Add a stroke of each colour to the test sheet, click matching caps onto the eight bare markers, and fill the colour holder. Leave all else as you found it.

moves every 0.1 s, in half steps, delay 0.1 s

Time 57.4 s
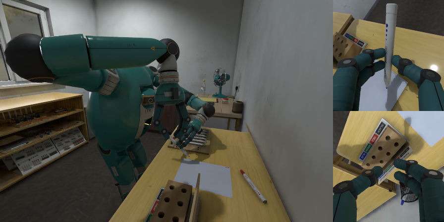C516 R503547353507598480594500535018t500482645i512517647m488517647e430496335 L514584404434552446476552582007t500512644i512488646m488488646e538554510

L494522496
L498512498498498502500
hold
hold
hold
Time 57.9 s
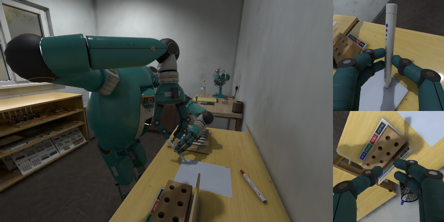C516 R503547353507598480594500535018t500482645i512517647m488517647e430496335 L512588403432545442469554579007t500513644i512488646m488488646e535560510

L502502500
L502504500
L500504500
L498506500
L500506500
L500506500
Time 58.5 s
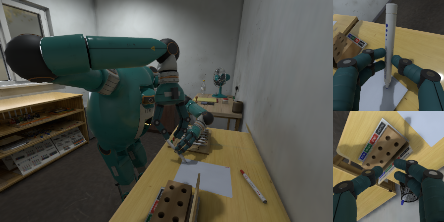C516 R503547353507598480594500535018t500482645i512517647m488517647e430496335 L512589403432546442469554579007t500513644i512488646m488488646e534560510

L500506500
L500506500
L500506500
L500506500
L500500500
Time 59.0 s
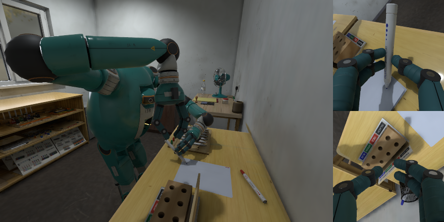C516 R503547353507598480594500535018t500482645i512517647m488517647e430496335 L512590403432545442470554578007t500513644i512488646m488488646e534560510

hold
hold
hold
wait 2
L498500494
L494500486
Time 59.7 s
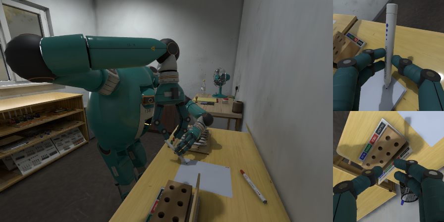C516 R503547353507598480594500535018t500482645i512517647m488517647e430496335 L512590403432546442470554579007t500513644i512488646m488488646e534560510

L492500478
L492500476
L490500474
L490500476
L490500476
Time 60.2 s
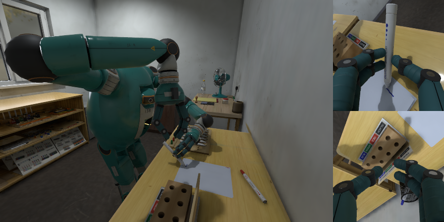C516 R503547353507598480594500535018t500482645i512517647m488517647e430496335 L510590397432546442470554579007t500513644i512488646m488488646e533560505

L492500476
L492500478
L494498482
L496494490t500478489i500520491
L500486496
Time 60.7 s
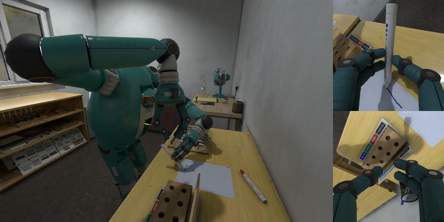C516 R503547352507598480594500535018t500482645i512517647m488517647e430496335 L508590391432546443470554579007t500513644i512488646m488488646e531559499

L502480500
L500478500
L500484500
hold
hold
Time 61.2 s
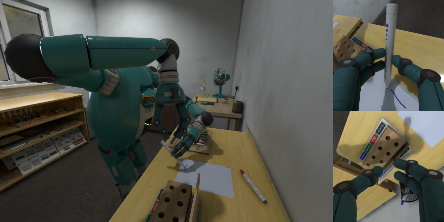C516 R503547353507598480594500535018t500482645i512517647m488517647e430496335 L508586391432546442470554579008t500513645i512489646m488488646e532558499

hold
L500494500
L500486502500502500500
L506478508500504496500
R498500502 L512472514500506492500
R494500516500504500500 L520470526498510484500
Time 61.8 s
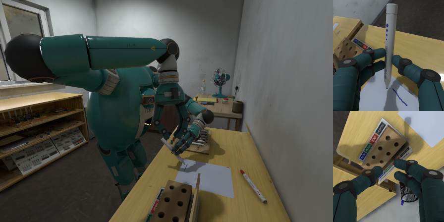C516 R503547353507598480594500535018t500482645i512517647m488517647e430496335 L509582392432547444472554579008t500513645i512489646m488488646e533556499

R486500534502508500500 L528470536498514478500e532462522
R478502560504514500500 L536474546498518474500e534458526
R474504580504520498500 L538478554498520472500e532458530
R482510596506524498500 L540482556498520468500e528462532
R496516602506526500500 L542486556498522468500e524464532
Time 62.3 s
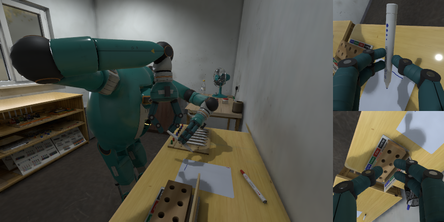C516 R498547367506598482597498523018t500482645i512517647m488517647e433496334 L517576404437561452497560580008t500513645i512489646m488489646e541547505

R508522604506526500500 L542490556498522468500
R518524604506526500500 L544492556500522468500
R522526606508526500500e616526532 L542494558500522468500
R522528606508526500500e610510542 L540498558498522468500
R520528606506526498500e606508550 L540498558498520468500
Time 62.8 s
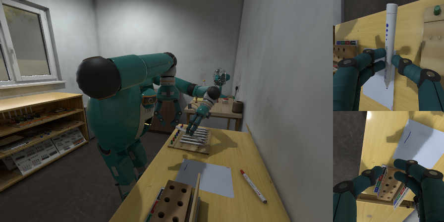C516 R501554395502599486600498500018t500482645i512517647m488517647e460506338 L529574419449578462530557576008t500513645i512489646m488489646e547538514

R520528608506526498500e602502558 L540498558498520468500
R520526606508526498500e594502564 L542498558498522468500
R520526604508526500500 L540500558498522468500
R520528604508526500500 L540500558500522468500
R522526606508526498500 L540496558498520468500
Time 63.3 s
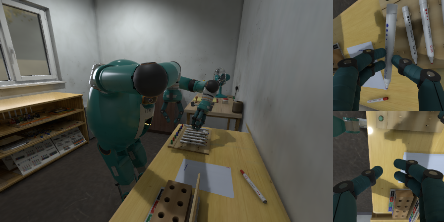C516 R507561424500600491597498476018t500482645i512517647m488517647e488507355 L541574435468589468560545566008t500513645i512489646m488489646e549532527

R520532602508526498500 L540498558498520468500
R518542600506526498500 L540500560498522468500
R518552594506526498500 L540500558500522468500
R518558590508526498500 L540500558498520468500
R516562584508524498500 L540500558498520470500
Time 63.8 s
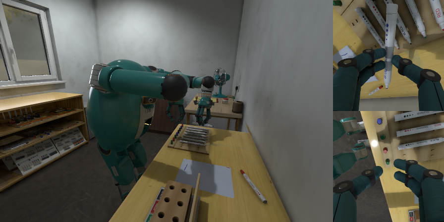C516 R512572451499600496588499453018t500482645i512517647m488517647e504516377 L552574451490595470582524551008t500513645i512489646m488489646e549527541

R514560576506522500500 L538500558498520470500e486478560
R512546558504518500500 L532500550500518472500
R508528538504512498500 L528500542500516476500
R502514518 L520500528498510484500
L512500518498506490500
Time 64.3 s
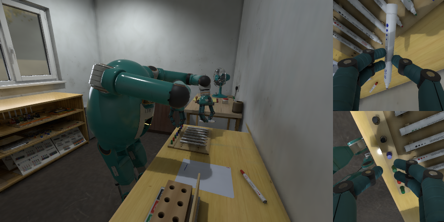C516 R515584466499600499580500440018t500482645i512517647m488517647e509525392 L561574463508595469593504538008t500513645i512489646m488489646e546522556

L506500508
hold
L500500500500500500500
R500500500 L500500500
R500502500
R500508500
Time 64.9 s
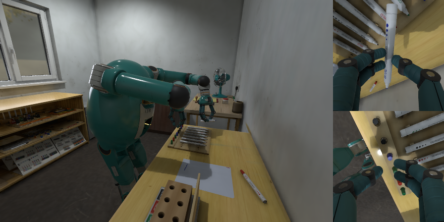C516 R515585467500600500579500439018t500482645i512517647m488517647e509526392 L563574465512594468594500535008t500513645i512489646m488489646e544522559

R502514502
R502526502
R504534502
R504538502
R502538502
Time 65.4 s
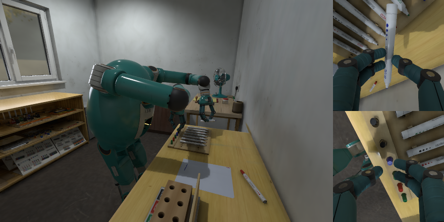C516 R516591467500600500580500439018t500482645i512517647m488517647e509529393 L563574465512594468594500535008t500513645i512489646m488489646e544522559

R500532500
R500524500
R500516500
R500510500
R500506500
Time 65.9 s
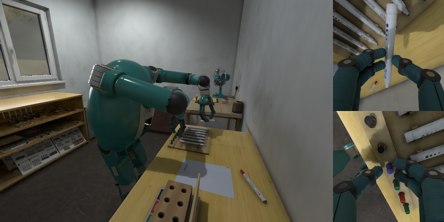C516 R516598467500600500579500439018t500482645i512517647m488517647e508533393 L563574465512594468594500535008t500513645i512489646m488489646e544522559

hold
hold
Rt500503500i500496500m500496500
Rt500504500i500495500m500495500
Rt500504500i500495500m500495500
Rt500504500i500495500m500495500
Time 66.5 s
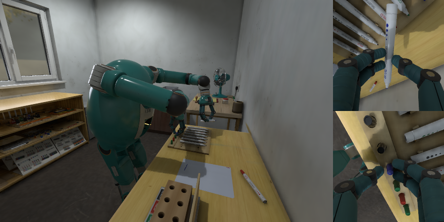C516 R516598467500600500580500439013t500484645i512514647m488514647e508534393 L563574465512594468594500535008t500513645i512489646m488489646e544522559

Rt500504500i500495500m500495500
Rt500504500i500495500m500495500
Rt500504500i500495500m500495500
Rt500500501i500498500m500498500
Rt500502499i500498499m500498499
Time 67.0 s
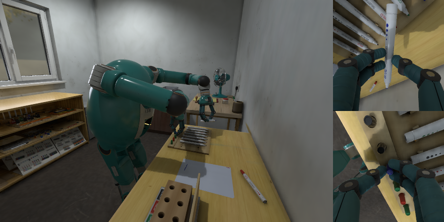C516 R516598467500600500580500439002t500489646i512507647m488508647e508534393 L563574465512594468594500535008t500513645i512489646m488489646e544522559

Rt500503498
Rt500505498i500497499m500496499
Rm500496499
hold
Rm500496498
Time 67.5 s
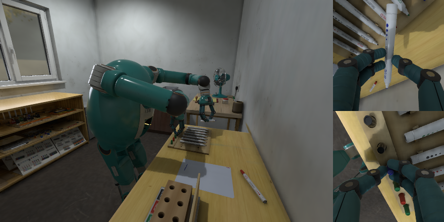C516 R516598467500600500580500439000t500490645i512506647m488507647e508534393 L563574465512594468594500535008t500513645i512489646m488489646e544522559

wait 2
R500496500
R500490500
R500476498500502500500 L496500492496502500500
R500464492e504474490 L490500482492504498500
R496448480502508502500e500466474 L482502468486506496500
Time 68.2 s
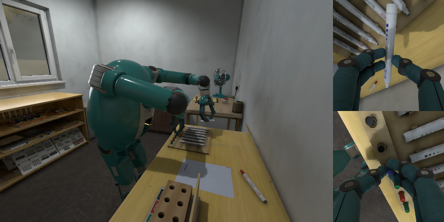C516 R516596467500600500579500439000t500490645i512506647m488507647e508533393 L563574465511594467594501534008t500513645i512489646m488489646e544522559

R492436466506514504500 L474504456480506496500
R488428448508520504500 L468506440474510496500
R488424434508524504500 L460506428468512494500
R488426424508528506500 L458506422466512492500
R490432418510530506500 L456506422464512492500
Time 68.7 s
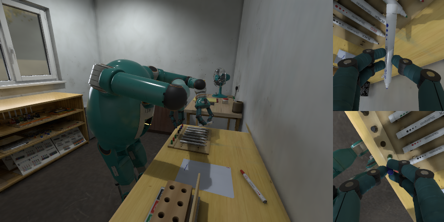C516 R514578456498600506570505428000t500490645i512506647m488507647e505524379 L556575451512585448596503527007t500513645i512489646m488489646e544529557

R496440412510530506500 L458508422464514494500
R502448406510530506500 L458510420464514494500
R508456400510530508500 L458512420464514492500
R512462396510530508500 L456512420464512492500t500478489i500520490
R514466396510530506500 L458514424464512494500
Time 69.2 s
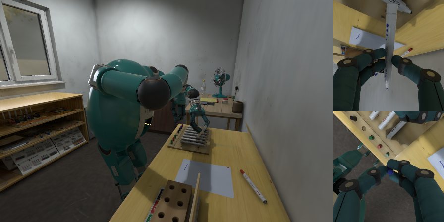C516 R513562432496599517546516413000t500490645i512506647m488507647e487517355 L544576429508563422599504513007t500513645i512489646m488489646e541545550

R518468396510530506500 L460516428466512494500
R524470402510530506500 L466520438472510494500
R534476410510530506500 L474524450478508494500
R546488428510528506500 L482524468484506496500
R556500446508526506500 L490520482490504498500
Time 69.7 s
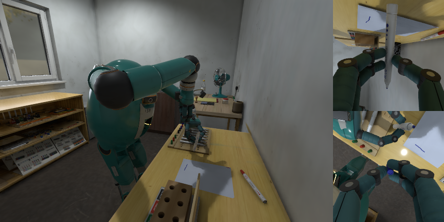C516 R519554406497596527519527406000t500490645i512506647m488507647e467512341 L534580411502539408600500502008t500513645i512489646m488489646e534561540

R558508466506522504500 L496516492
R552514484504516502500 L500512496498500500500
R534514494502510500500
R516512500
R506506502500502500500
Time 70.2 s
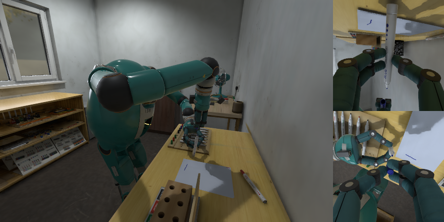C516 R532556397499594533502533406000t500490645i512506647m488507647e469514342 L533584408501534406600500501008t500513645i512489646m488489646e532564539

R502502500
hold
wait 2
L500502500
L500504500
L498504500
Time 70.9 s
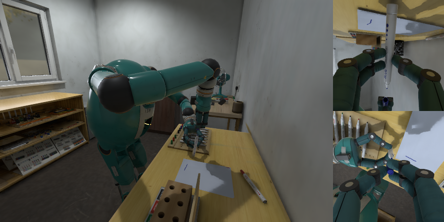C516 R533557398499594533501533406000t500490645i512506647m488507647e469515342 L533584408501534406600500501008t500513645i512489646m488489646e532564539

L498504500
L500504500
L500504500
L500500500
hold
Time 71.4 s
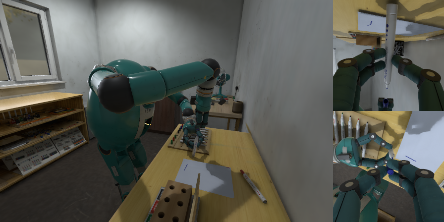C516 R533557398499594533501533406000t500490645i512506647m488507647e469515342 L532585408501534406600500501008t500513645i512489646m488489646e532565539

hold
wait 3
R500502500
R500506500
R500512502500500498500
R500516502498500498500
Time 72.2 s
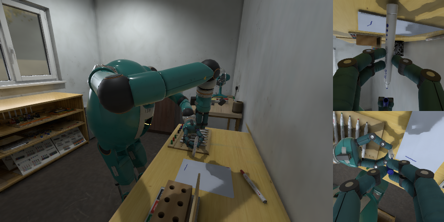C516 R533558398500594533501533406000t500490645i512506647m488507647e469515342 L532585408501534406600500501008t500513645i512489646m488489646e532565539

R500520502498502498500
R500522504498502498500
R500522504
R500522504500500498500
R500522506
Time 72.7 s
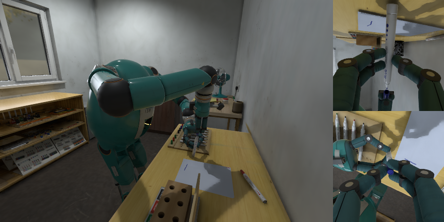C516 R533563398501595532500532405000t500490645i512506647m488507647e469517342 L532585408501534406600500501008t500513645i512489646m488489646e532565539

R500522508
R500518508
R500516506
R500512504
R500508502
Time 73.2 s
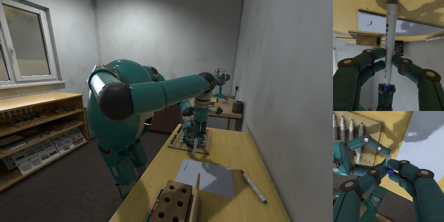C516 R533568400502595532501532405000t500490645i512506647m488507647e469520342 L532585408501534406600500501008t500513645i512489646m488489646e532565539

R500504502
hold
hold
hold
Rt500502499i500499499m500498499
Rt500498500i500504500m500503500
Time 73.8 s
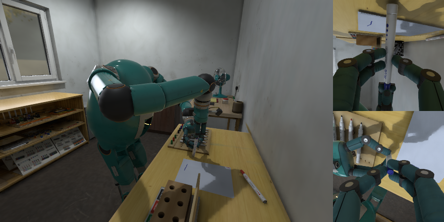C516 R533569401502595532501532405000t500490645i512506647m488507647e469521342 L532585408501534406600500501008t500513645i512489646m488489646e532565539

Rt500493500i500509500m500508500
Rt500492500i500510500m500509500
Ri500510500m500508500
Ri500505500
Rm500502500
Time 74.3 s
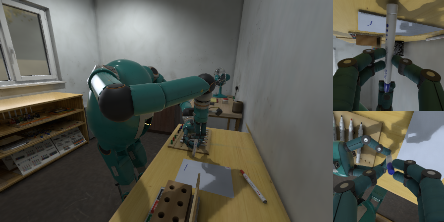C516 R533569400502595532501532405016t500483645i512515646m488516647e469521342 L532585408501534406600500501008t500513645i512489646m488489646e532565539

hold
R500504500t500495500i500505500m500505500
R500512502
R502524506502500500500m500504500
R502538512504500502500
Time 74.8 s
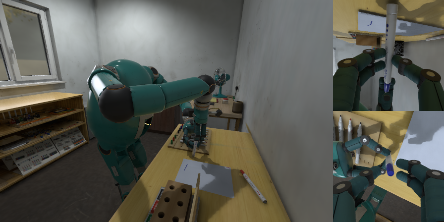C516 R533571401502595532501532405026t500478645i512521646m488521647e469521342 L532585408501534406600500501008t500513645i512489646m488489646e532565539

R502550516506500502500
R502558520
R502558520
R500554520
R502544516
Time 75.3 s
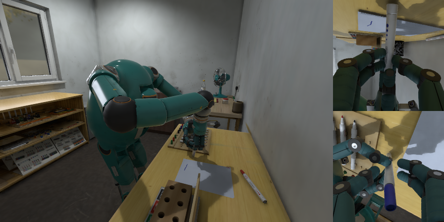C516 R533583405501594535500535406028t500477645i512522646m488522647e470529344 L532585408501534406600500501008t500513645i512489646m488489646e532565539

R500532512
R500522508
R500518508
R500518506
R498522508 L500500500
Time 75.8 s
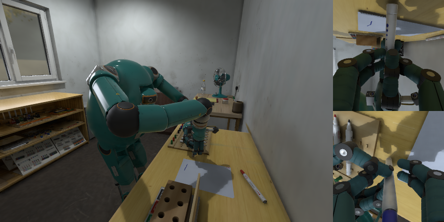C516 R534591408502594535501535406028t500477645i512522646m488522647e471533346 L532585408501534406600499501008t500513645i512489646m488489646e532564539

R498524508
R496526508
R496524506
R496516504
R496504500
R496486494
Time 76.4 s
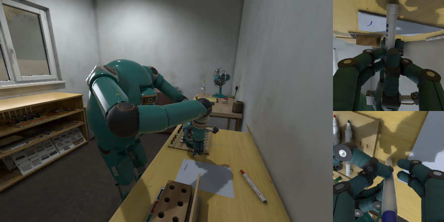C516 R534591408502594535501535406028t500477645i512522646m488522647e471533346 L532585408501534406600500501007t500513645i512489646m488489646e532564539

R498466488
R500448482e494464488
R500446482
R500452484
R500464488t500504500i500496500m500495500
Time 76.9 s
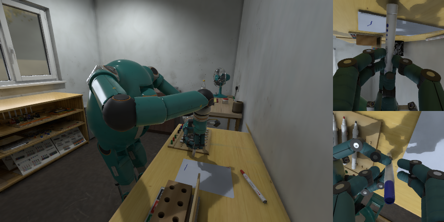C516 R533582405501594535500535406028t500477645i512522646m488522647e470528344 L532585408501534406600500501007t500513645i512489646m488489646e532565539

R500478494
R498488498t500504500i500496500
Rm500498499
R500500498t500505499i500497499m500496499
Rt500501500i500499500m500498500
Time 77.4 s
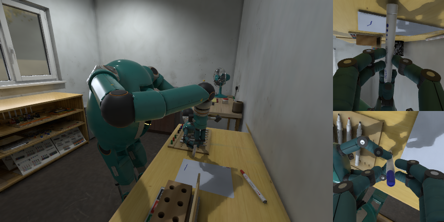C516 R533576403501594535500535406019t500481645i512518646m488517646e469525343 L532585408501534406600500501007t500513645i512489646m488489646e532565539

Rt500504499i500497499m500496499
Rt500503501i500497501m500496501
Ri500496501
Rt500503501m500496501
Rt500505500i500495500m500494500
Rt500506500i500494500m500494500
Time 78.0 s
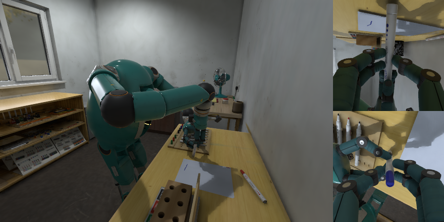C516 R533576403501594535500535406010t500486646i512514647m488512647e469525343 L532585408501534406600500501007t500513645i512489646m488489646e532565539

Rt500500499m500499499
Ri500494500
Rt500505498i500498499m500494498
Rt500509497i500498498m500492498
Rt500507499i500500499m500494499
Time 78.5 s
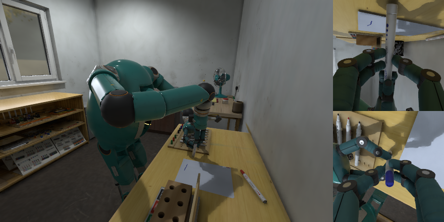C516 R533576403501594535500535406005t500487646i512508647m488510647e469525343 L532585408501534406600500501007t500513645i512489646m488489646e532565539

Ri500499499
Ri500498499
Rt500505498
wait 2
Ri500497499 L500500502t500488496i500511496m500510496
Rt500506498m500493497 Lt500499500i500501500m500501500
L500498504t500501500i500498500m500498500
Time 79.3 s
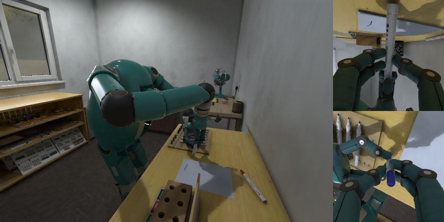C516 R533576403501594535500535406004t500489646i512509647m488510648e469525343 L532585408501534406600500501008t500514645i512489646m488489646e532565539

L500498504t500502499i500497500m500497500
R500498496 L500498508t500503499i500496499m500496499
R500494488 L500496514502498502500i500497500m500497500
R496488478498500500500 L502492526504494504500i500497500m500497500
R490484468496502500500 L502488534508492506500i500498501m500498501
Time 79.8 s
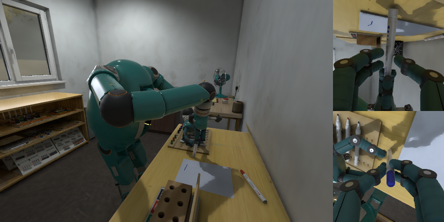C516 R533575401501594535500535406004t500489646i512509647m488510648e469524343 L533584411502535406600500502016t500518645i512484646m488485646e532564541

R478476456490506502500t500506497 L504488540516486510500t500501501i500498501m500498501
R466468444486510504500 L504488542522480516500
R454462436480514504500 L506486542524476516500i500499500m500499500
R442460430476518504500 L506486542524476516500
R438460426472518504500 L506488542524474518500
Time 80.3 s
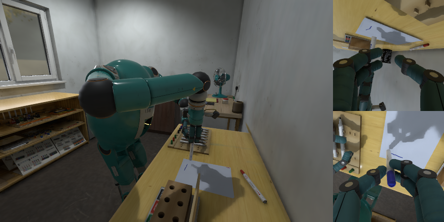C516 R524567387502597522491522403004t500489646i512509647m488510648e460517338 L534581422511551415598510519020t500519646i512482647m488482647e530564546

R436462424472518506500 L506488542524474518500
R440468420476516506500 L508486542524476518500
R444474416482512504500 L508486540524476518500
R450482410488508504500 L506488540524476518500
R454490404492506504500 L506488540524476516500
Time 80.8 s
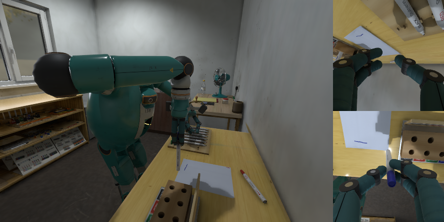C516 R508559365500600502477502403004t500489646i512509647m488510648e442504334 L536578434519571432588519544020t500519646i512482647m488482646e534560546

R460496398 L508494542526476518500
R464500396 L510500540526476518500
R464504396498500500500 L510506540526476518500
R464504398 L508510540526476518500
R468504404 L508512540524476518500
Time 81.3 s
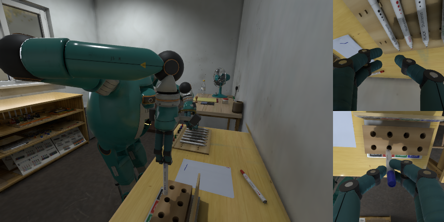C516 R497558337499600499475499403004t500489646i512509647m488510648e425496335 L538578446519587454572519566020t500519646i512482647m488482646e538555542

R472504414 L508512540524474516500
R476504432 L508512540524474516500
R482504448 L508512540526476518500e516468496
R490502468 L508514540526476518500e524448504
R494502482 L510512540524476518500e526442506
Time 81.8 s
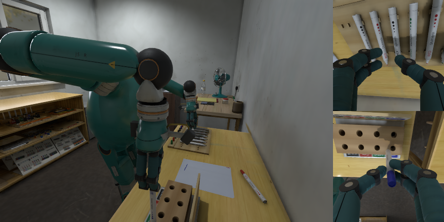C516 R491559318499600499475498403004t500489646i512509647m488510648e419492336 L540582457512597479552512585020t500519646i512482647m488482646e541550540

L508512540522478518500e522452506
L508510536522480516500e516458504
L506508526516484512500e510468500
L504506518510488508500e506478502
R500502500 L502504510506494504500
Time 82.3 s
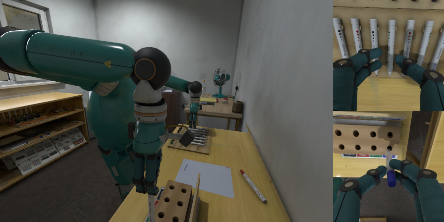C516 R490559317499600498475498403004t500489646i512509647m488510648e419492337 L542585466501600498535501594020t500519646i512482647m488482646e546538542

hold
hold
hold
R502502498 L504508498
R502502496 L508516496
R504502494 L514526494
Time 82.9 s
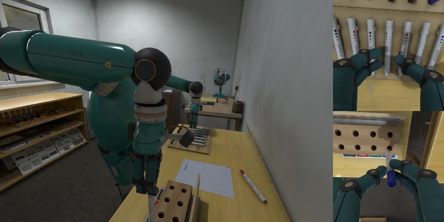C516 R490559317499600498475498403004t500489646i512509647m488510648e419493336 L542585467500600500533500594020t500519646i512482647m488482646e546537542

R504504494 L518534492
R504508494 L518540494
R502512494t500506498i500496498m500492497 L516540494
R502512496 L510534496
R500514500 L504528498
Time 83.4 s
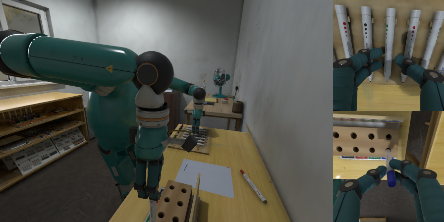C516 R491561315499600498475498403004t500489646i512509647m488510648e420494336 L547594465499600500533500594020t500519646i512482647m488482646e545541541

R500512500 L500518500
R500508500 L500512500
R500508500
Lt500501500
hold
